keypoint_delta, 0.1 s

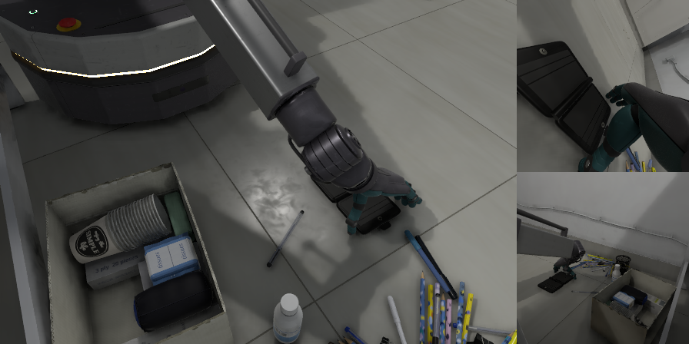R 218 607 395, 15 95 -26, 84 2 54, 93, tips 15 -18 118, 21 112 114, 4 113 119, -13 113 115, -29 109 93. Camera 622, -2 77 64, 100 2 0

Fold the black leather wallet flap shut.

R500504500t500500500i500499500m500501500r500500500l500500500
